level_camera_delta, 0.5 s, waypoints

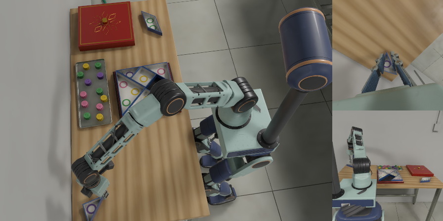R -263 1300 347, 1 100 0, 87 -1 -49, 22. Base. Camera 1378, -1 88 48, 100 1 0

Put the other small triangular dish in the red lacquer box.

R472508444499485501500 B500500500
